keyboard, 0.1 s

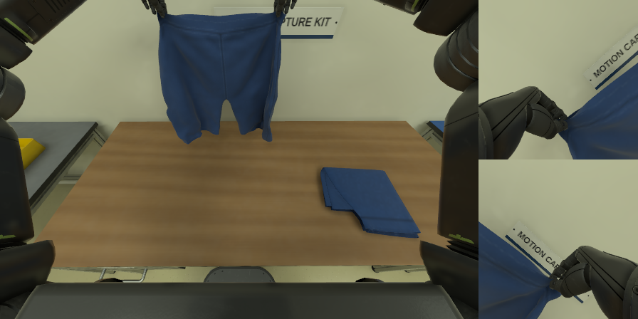R 109 92 601, 0 88 47, 0 -47 88, 0, tips 12 34 104, 18 43 106, 2 40 106, -10 38 102, -24 40 92. L -216 93 602, 0 88 47, 0 47 -88, 0, tips 13 -33 104, 19 -44 106, 4 -41 106, -11 -38 103, -24 -40 92. Base. Head 0 52. Camera 1439, 0 79 62, 100 0 0

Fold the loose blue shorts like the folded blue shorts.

R> f2 w9 i1 L> d1 f2 w8 i1
